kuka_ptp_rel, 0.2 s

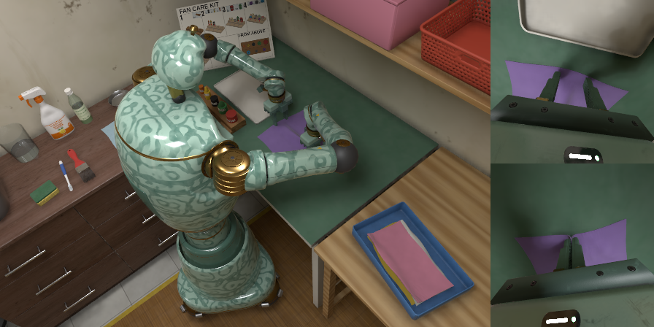R joints 87 27 -105 93 -125 82 -44, 481 -114 26, 0 3 -100, -100 2 0, 3. L joints 89 26 -108 89 -121 78 -47, 493 112 22, 0 -4 -100, 100 -2 0, 45. Torso joints 302. Base. Camera -168 -833 1237, 27 56 -79, 80 -59 -14

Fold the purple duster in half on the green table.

R: PTP_REL {A1 0.07, A2 0.06, A3 0.02, A4 0.16, A5 -0.02, A6 0.08, A7 0.05}
R: GRIP(2.6)
L: PTP_REL {A1 -0.69, A2 -0.28, A3 -0.12, A4 -0.74, A5 -0.20, A6 -0.59, A7 -0.02}
